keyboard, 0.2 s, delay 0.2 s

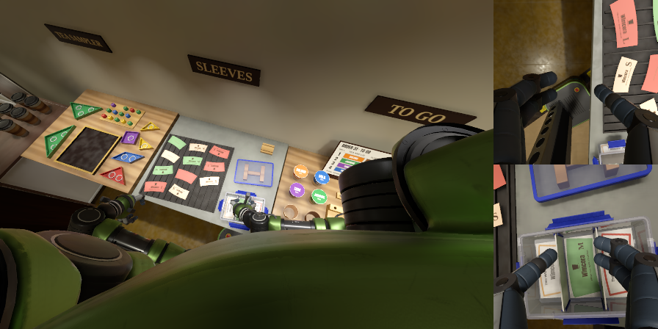R -16 855 177, 2 87 50, 97 10 -21, 44, tips 0 -31 145, 12 30 147, -12 30 146. L -474 737 119, -15 99 5, 41 1 91, 45, tips 0 32 145, 12 -31 146, -12 -30 147. Base. Camera 954, 0 91 41, 100 0 0

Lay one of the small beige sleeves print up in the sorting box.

R> a43 w35 k6 e19 j7 x1
